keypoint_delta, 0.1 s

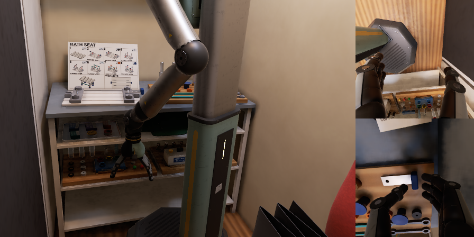R 315 420 1942, 1 100 0, 97 -1 23, 29, tips 0 -24 144, 23 23 146, 0 23 146, -23 23 146. L -141 630 1016, -1 100 -2, -99 -2 -13, 126, tips 0 76 145, 23 -74 147, 0 -74 147, -23 -74 147. Base. Camera 1301, 2 35 94, 100 -6 0

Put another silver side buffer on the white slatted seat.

R500518499497500501505500503i500500500m500500500r500500500 L500500500 B500500500
